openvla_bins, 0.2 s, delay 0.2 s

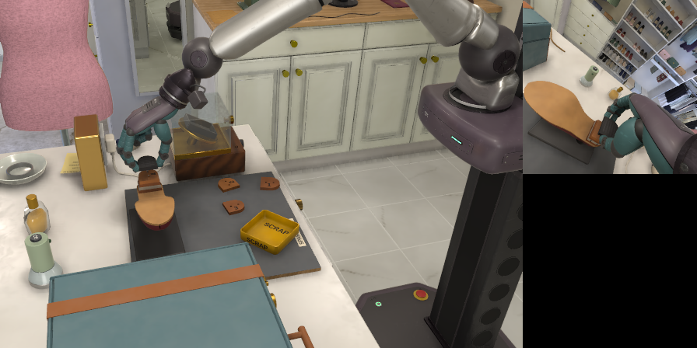R -227 -23 1076, -6 84 53, -96 10 -27, 32, tips 15 24 124, 24 70 125, 7 71 125, -10 43 56, -22 41 51. Camera 734, 2 -84 -54

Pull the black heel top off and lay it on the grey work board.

136 124 124 128 128 128 44 128 121 131 128 131 129 128 131 130 128 128 128 128 128 128
